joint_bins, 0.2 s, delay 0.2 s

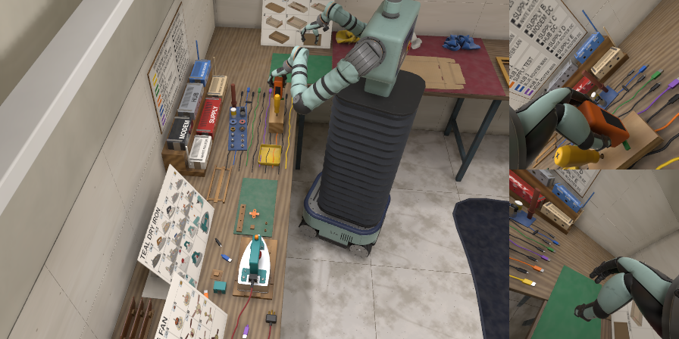R joints 12 31 -13 131 59 -120 73, 396 -229 271, 0 0 -100, 100 0 0, 52, tips 12 7 105, 20 71 106, 5 71 105. L joints 36 20 -53 103 48 -126 127, 435 73 185, 0 -1 -100, -92 -40 0, 39, tips 9 -9 104, 20 -59 105, 6 -61 105. Torso joints 401. Base. Camera -260 1666 1487, 31 -60 -74, -89 -45 -1

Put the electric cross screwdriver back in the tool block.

128 128 128 128 128 128 128 163 128 128 128 128 128 128 128 128 128 128 128 129 129 129 126 128 152 129 131 128 128 124 128 128 123 128 128 128 128 128
